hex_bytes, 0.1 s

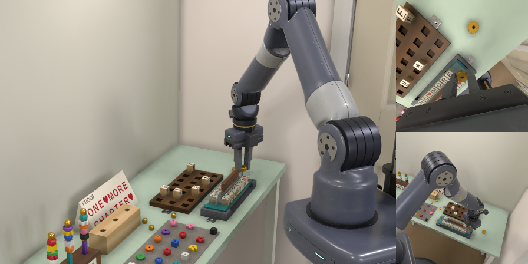R 145 769 1781, 0 100 0, 80 0 61, 24. Base. Camera 836, 1 35 94, 100 -2 0

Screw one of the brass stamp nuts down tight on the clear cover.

8037FA800800800800B02800800800
